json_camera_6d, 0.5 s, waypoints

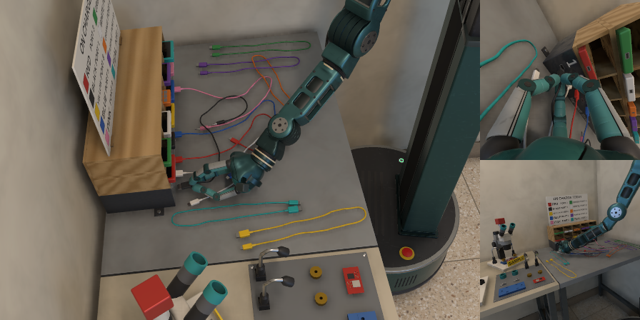R -101 55 1258, -95 25 19, -22 -96 16, 2, tips 0 -9 152, 8 5 154, -8 5 154. Base. Camera 1058, -6 -62 -78
{"arm": {"position": [-0.101, 0.055, 1.258], "rotation": [-0.219, -0.109, -0.970, -0.220, -0.963, 0.157], "gripper": 0.002, "thumb": [0.000, -0.009, 0.152], "index": [0.008, 0.005, 0.154], "middle": [-0.008, 0.005, 0.154]}, "base": [0.000, 0.000, 0.000]}

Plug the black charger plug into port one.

{"arm": {"position": [-0.101, 0.055, 1.256], "rotation": [-0.249, -0.107, -0.963, -0.245, -0.955, 0.170], "gripper": 0.000, "thumb": [0.000, -0.007, 0.151], "index": [0.004, 0.002, 0.151], "middle": [-0.002, 0.001, 0.151]}, "base": [0.000, 0.000, 0.000]}
